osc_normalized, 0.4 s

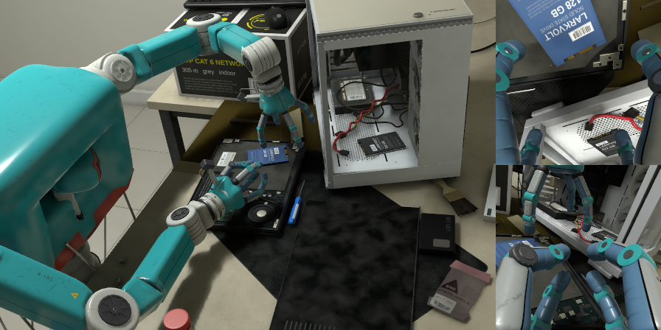R 408 248 97, 39 92 6, 82 -32 -48, 26, tips 0 -19 123, 20 0 123, 0 20 123, -20 0 124. L 429 411 97, 17 7 -98, -68 73 -7, 118, tips 0 66 124, 66 0 123, 0 -66 123, -66 0 123. Camera 906 -751 936, -37 72 -59, 92 36 -14

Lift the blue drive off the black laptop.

[0.000, 0.000, 0.000, 0.000, 0.000, 0.000, 0.59, 0.000, 0.000, 0.000, 0.000, 0.000, 0.000, 0.000, 0.000, 0.000, 0.000, 0.000, 0.000, -0.098, -0.023, -0.033, 0.025, 0.094, -0.447, -0.88, 0.000, 0.000, 0.000, 0.000, 0.000, 0.000, 0.000, 0.000, 0.000, 0.000, 0.000, 0.000]
